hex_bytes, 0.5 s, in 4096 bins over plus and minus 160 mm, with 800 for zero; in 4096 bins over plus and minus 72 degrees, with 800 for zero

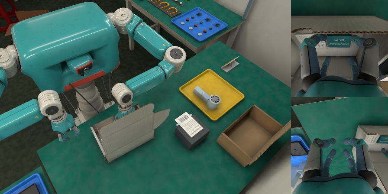R -317 800 390, 4 100 -4, 97 -4 -23, 31, tips 0 -22 123, 22 0 123, 0 22 123, -22 0 123. L -76 883 476, 8 99 -13, 25 11 96, 75, tips 0 44 123, 48 0 123, 0 -44 123, -45 0 123. Base. Camera 941, 0 81 59, 100 0 0

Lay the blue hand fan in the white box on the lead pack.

800800800800800800C0780080080080080080080080080080080080087FA5442087578880265B8008008007F48007FF800800800800800800800800800
